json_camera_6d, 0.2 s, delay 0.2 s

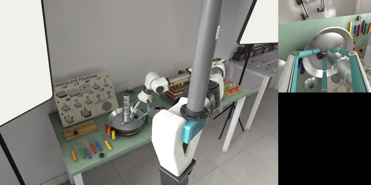R -30 159 1284, -39 80 45, -91 -40 -8, 42, tips 0 -27 199, 24 14 200, -24 14 200. Base. Camera 907, 1 -85 -52
{"arm": {"position": [-0.030, 0.159, 1.284], "rotation": [-0.123, 0.444, -0.888, -0.912, -0.403, -0.075], "gripper": 0.042, "thumb": [0.000, -0.027, 0.199], "index": [0.024, 0.014, 0.200], "middle": [-0.024, 0.014, 0.200]}, "base": [0.000, 0.000, 0.000]}

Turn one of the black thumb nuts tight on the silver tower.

{"arm": {"position": [-0.036, 0.148, 1.301], "rotation": [0.336, 0.583, -0.740, -0.854, -0.142, -0.500], "gripper": 0.043, "thumb": [0.000, -0.028, 0.199], "index": [0.024, 0.014, 0.199], "middle": [-0.024, 0.014, 0.200]}, "base": [0.000, 0.000, 0.000]}
